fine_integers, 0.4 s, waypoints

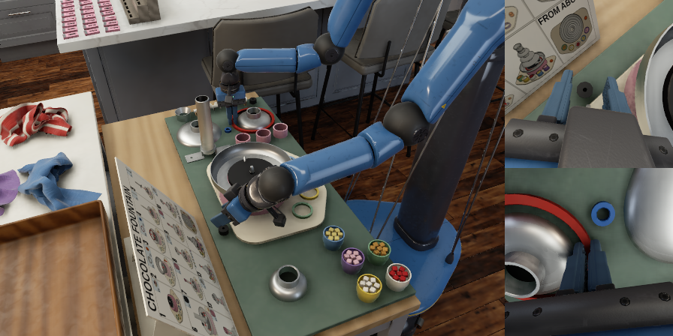R 500 -362 29, 0 0 -100, 98 -18 0, 7. L 683 113 85, 42 -51 -75, -77 -64 0, 41. Base. Camera 845 814 835, -25 -72 -64, -93 36 -3
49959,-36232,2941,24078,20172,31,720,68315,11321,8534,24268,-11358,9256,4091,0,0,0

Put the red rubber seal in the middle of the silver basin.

50207,-35791,5281,24074,20180,27,24,68323,11320,8520,24266,-11357,9258,4091,25,-7,0
